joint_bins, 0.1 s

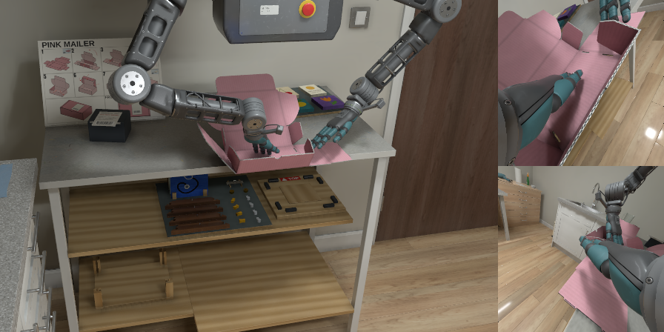R joints 15 79 -100 120 101 -27 -99, -18 -243 927, -29 8 -95, -27 95 17, 30, tips 55 104 74, 27 143 97, 5 153 102, -17 145 98. L joints -30 36 -81 116 -52 -64 69, -39 32 906, -14 7 -99, -87 46 16, 30, tips 56 -104 74, 27 -143 96, 4 -154 101, -18 -145 97. Torso joints 753. Base. Camera -1502 495 1732, 85 -25 -47, -26 -96 4

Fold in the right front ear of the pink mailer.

126 119 126 125 115 132 142 78 128 128 128 128 128 128 128 129 127 128 129 127 128 128 128 128 128 128 128 40 128 128 128 128 128 128 128 128 128 128 128 128 128 128 128 128
